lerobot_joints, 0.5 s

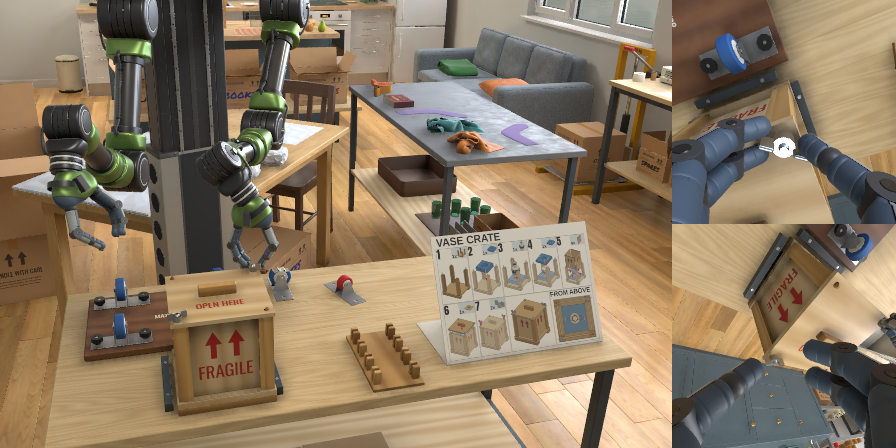R joints 38 15 116 5 -98 -137, 507 -458 365, 31 39 -87, -38 89 26, 30, tips 0 -24 145, 12 23 146, -12 23 147. L joints -46 35 65 -40 -97 -97, 546 -154 244, 0 0 -100, 72 69 0, 20, tips 0 19 145, 12 -18 147, -12 -18 147. Torso joints 830. Base. Camera 1796 -828 952, -74 54 -40, 58 82 2
{"right_j1.pos": 38.3, "right_j2.pos": 15.3, "right_j3.pos": 116.3, "right_j4.pos": 4.7, "right_j5.pos": -98.0, "right_j6.pos": -136.8, "right_grip.pos": 24, "right_thumb_x.pos": 0.0, "right_thumb_y.pos": -24.3, "right_thumb_z.pos": 145.1, "right_index_x.pos": 11.5, "right_index_y.pos": 22.7, "right_index_z.pos": 146.4, "right_middle_x.pos": -11.5, "right_middle_y.pos": 23.2, "right_middle_z.pos": 146.7, "left_j1.pos": -45.6, "left_j2.pos": 35.1, "left_j3.pos": 64.9, "left_j4.pos": -40.3, "left_j5.pos": -97.4, "left_j6.pos": -96.7, "left_grip.pos": 16, "left_thumb_x.pos": 0.0, "left_thumb_y.pos": 19.1, "left_thumb_z.pos": 145.2, "left_index_x.pos": 11.5, "left_index_y.pos": -18.4, "left_index_z.pos": 146.7, "left_middle_x.pos": -11.5, "left_middle_y.pos": -18.4, "left_middle_z.pos": 146.5, "t1.pos": 829.6, "forward.pos": 0.0, "left.pos": 0.0, "turn_left.pos": 0.0}

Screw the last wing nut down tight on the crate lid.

{"right_j1.pos": 38.3, "right_j2.pos": 15.3, "right_j3.pos": 116.3, "right_j4.pos": 4.6, "right_j5.pos": -97.9, "right_j6.pos": -136.8, "right_grip.pos": 24, "right_thumb_x.pos": 0.0, "right_thumb_y.pos": -25.0, "right_thumb_z.pos": 145.1, "right_index_x.pos": 11.5, "right_index_y.pos": 22.6, "right_index_z.pos": 146.4, "right_middle_x.pos": -11.5, "right_middle_y.pos": 23.3, "right_middle_z.pos": 146.6, "left_j1.pos": -44.8, "left_j2.pos": 29.7, "left_j3.pos": 73.9, "left_j4.pos": -35.5, "left_j5.pos": -84.6, "left_j6.pos": -118.3, "left_grip.pos": 16, "left_thumb_x.pos": 0.0, "left_thumb_y.pos": 19.1, "left_thumb_z.pos": 145.6, "left_index_x.pos": 11.5, "left_index_y.pos": -18.0, "left_index_z.pos": 146.4, "left_middle_x.pos": -11.5, "left_middle_y.pos": -17.6, "left_middle_z.pos": 146.1, "t1.pos": 829.6, "forward.pos": -0.1, "left.pos": 0.0, "turn_left.pos": 0.0}
